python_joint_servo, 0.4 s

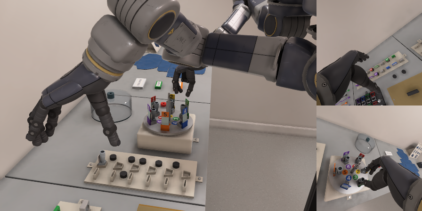R joints 68 94 -111 134 39 -79 112, 382 -258 193, 5 6 -100, 84 -54 1, 26, tips 14 25 125, 24 70 127, 6 63 124, -10 41 66, -22 40 59. L joints -22 91 67 101 -58 -102 -68, 497 343 359, 0 0 -100, -100 0 0, 96, tips 15 12 123, 21 -106 124, 4 -106 125, -13 -107 122, -28 -104 102. Torso joints 697. Base. Camera 302 710 612, 16 -88 -44, -98 -18 1
right.servo_j([1.180, 1.639, -1.945, 2.347, 0.676, -1.382, 1.961])
right.gripper.move(0.026)
right.move_thumb(0.014, 0.025, 0.125)
right.move_index(0.024, 0.070, 0.127)
right.move_middle(0.006, 0.063, 0.124)
right.move_ring(-0.010, 0.041, 0.066)
right.move_little(-0.022, 0.040, 0.059)
left.servo_j([-0.380, 1.582, 1.167, 1.755, -1.010, -1.782, -1.194])
left.gripper.move(0.096)
left.move_thumb(0.015, 0.012, 0.123)
left.move_index(0.021, -0.106, 0.124)
left.move_middle(0.004, -0.106, 0.125)
left.move_ring(-0.013, -0.107, 0.122)
left.move_little(-0.028, -0.104, 0.102)
torso.move(0.697)
base.move(0.000, 0.000, 0.000)

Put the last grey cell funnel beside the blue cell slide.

right.gripper.move(0.070)
right.move_thumb(0.015, -0.013, 0.123)
right.move_index(0.016, 0.105, 0.124)
right.move_middle(0.006, 0.043, 0.076)
right.move_little(-0.021, 0.039, 0.059)
